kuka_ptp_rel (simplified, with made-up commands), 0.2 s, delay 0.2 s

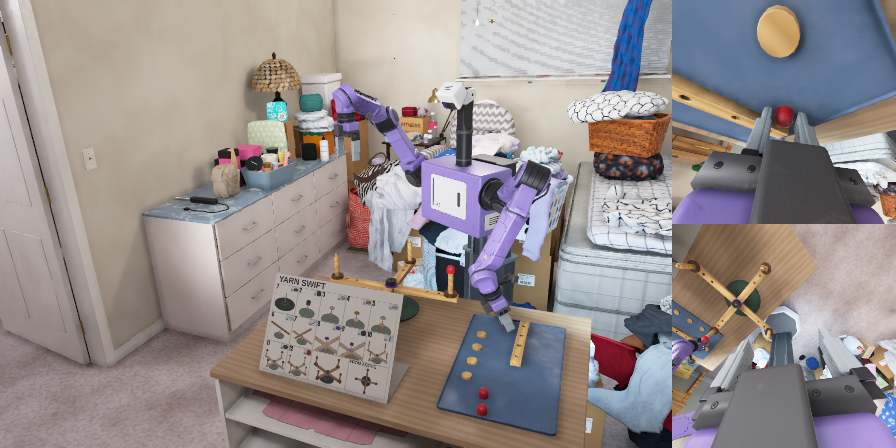R joints 153 9 43 54 28 -139 83, 497 -132 1338, 0 0 -100, 0 -100 0, 94. L joints 145 45 -15 121 -54 -59 18, 271 445 827, -40 19 -90, -43 -90 0, 35. Torso joints 752. Base. Camera 1498 1486 1770, -47 -81 -34, -85 52 -6

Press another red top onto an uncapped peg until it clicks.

R: PTP_REL {A1 -0.03, A2 -0.04, A3 0.00, A4 -0.06, A5 0.03, A6 -0.03, A7 0.02}
